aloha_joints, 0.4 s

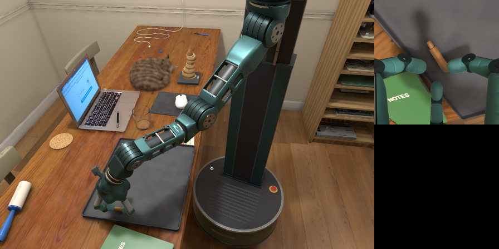R joints 25 46 50 -16 -58 -156, 610 -283 40, 0 -1 -100, -70 72 -1, 35, tips 0 -26 136, 22 13 136, -22 13 137. Torso joints 607. Base. Camera 940 133 827, -67 -32 -67, -42 91 -2
[0.444, 0.802, 0.868, -0.276, -1.017, -2.722, 0.23, 0.000, -0.026, 0.136, 0.022, 0.013, 0.136, -0.022, 0.013, 0.137, 0.607, 0.000, 0.000, 0.000]

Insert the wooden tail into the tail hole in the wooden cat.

[0.453, 0.797, 0.804, -0.251, -0.947, -2.750, 0.23, 0.000, -0.025, 0.136, 0.022, 0.012, 0.136, -0.021, 0.013, 0.136, 0.607, 0.000, 0.000, 0.000]
